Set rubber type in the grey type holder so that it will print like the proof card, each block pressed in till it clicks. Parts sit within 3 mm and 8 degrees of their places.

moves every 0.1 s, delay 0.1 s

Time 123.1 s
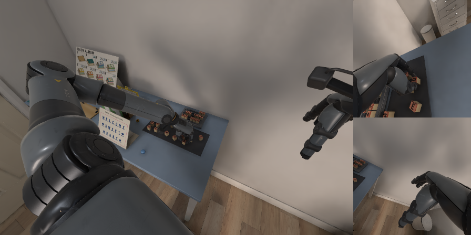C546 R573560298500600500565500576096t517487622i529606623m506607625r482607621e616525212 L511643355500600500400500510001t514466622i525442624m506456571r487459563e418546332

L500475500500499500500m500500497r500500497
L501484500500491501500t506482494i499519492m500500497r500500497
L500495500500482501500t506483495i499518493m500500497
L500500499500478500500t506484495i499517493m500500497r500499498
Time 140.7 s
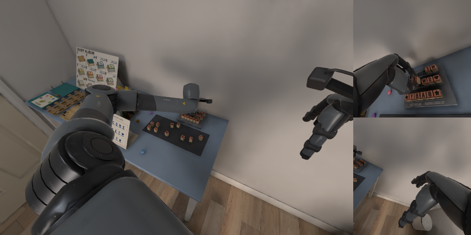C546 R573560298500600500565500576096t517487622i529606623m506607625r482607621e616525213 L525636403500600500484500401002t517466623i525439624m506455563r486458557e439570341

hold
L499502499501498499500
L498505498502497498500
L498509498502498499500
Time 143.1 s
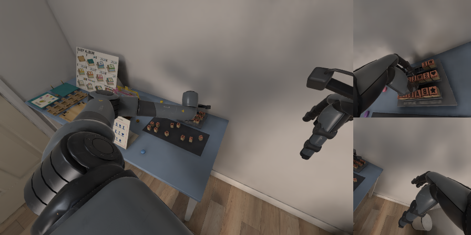C546 R573560298500600500565500576096t517487622i529606623m506607625r482607621e616525213 L525644402501600503487503401008t517470623i525436625m506455563r486458557e439575340

L500499500
hold
L500498500
L500496499t499501500
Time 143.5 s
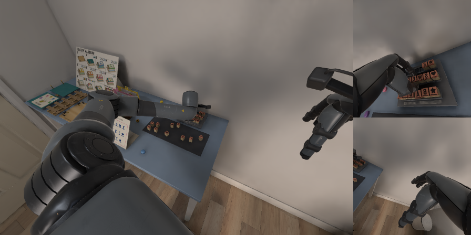C546 R573560298500600500565500576096t517487622i529606623m506607625r482607621e616525213 L525643402501600503487503401009t517471623i525436625m506455563r486458557e439574340

L500493499
L500488500
L500481500m500500501r500500501
L494482496500498500500t500501500i500499500m500501505r500501505
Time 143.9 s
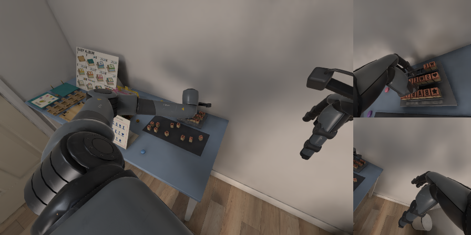C546 R573560298500600500565500576096t517487622i529606623m506607625r482607621e616525213 L525638402501600503487503401010t517472623i525436625m506455564r486458557e438572341

L484491490499495500500m500500506r500501505
L473498485499493500500i500498500m500500506r500501505e479487494
L463500480499490501500m500500506r500501505e473482491
L459500476499488501500t500501500m500501505r500501504
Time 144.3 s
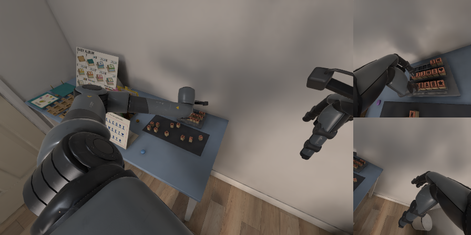C546 R573560298500600500565500576096t517487622i529606623m506607625r482607621e616525212 L514636396501600502497502400011t517473623i525434625m506456571r487459563e429566338

L458500475499488500500r500501503
L462502477498490500500
L469504482498491501500m500500501r500500501
L478507487499494501500
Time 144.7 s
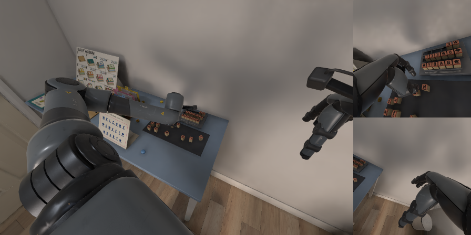C546 R573560298500600500565500576096t517487622i529606623m506607625r482607621e616526213 L498637387501600501513500401011t516473623i525434625m506456574r487460566e419558333

L486508492
L493506496
L497503499
L500502500
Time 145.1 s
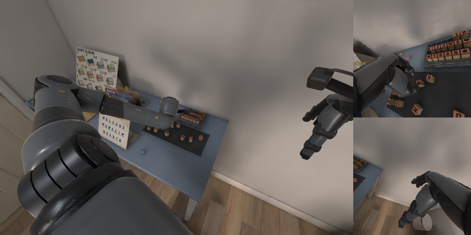C546 R573560298500600500565500576096t517487622i529606623m506607625r482607621e616525213 L494639384500600500515500401011t516473623i525434625m506456575r487460567e417557331

hold
hold
hold
L500505500
L500511499
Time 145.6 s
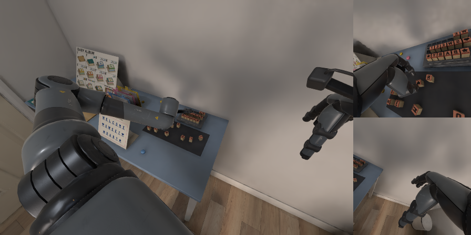C546 R573560298500600500565500576096t517487622i529606623m506607625r482607621e616525213 L494640384500600500515500401012t516473623i525434625m506456575r487460567e417558332

L500514499
L500512499t500498500i500501500
L500508500500499500500t500496500i499504500
L500504500
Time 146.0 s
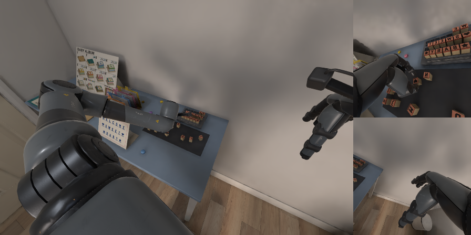C546 R573560298500600500565500576096t517487622i529606623m506607625r482607621e616525212 L494645384500600500515500401010t517472623i525435625m506456575r487460567e418561332

L500501500500500500500t500497500i499504500
Lt500497500i499504500
Lt500501500i500499500
L500498500t501490497i499511496m500500498r500500499
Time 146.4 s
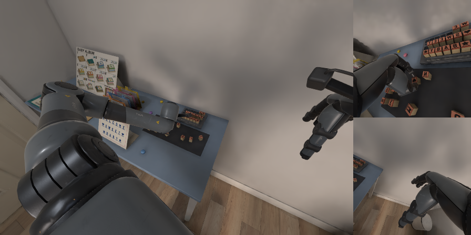C546 R573560298500600500565500576096t517487622i529606623m506607625r482607621e616525213 L494646384500600500516500401005t516469623i525439625m506456575r487460567e418562332

L500491500t502479493i498521491m500500497r500500497
L500483500t503473490i498525488m500500497
L500477500i498523489m500500497r500500497
L500475500500502500500t506477491i498522490m500500497r500500497
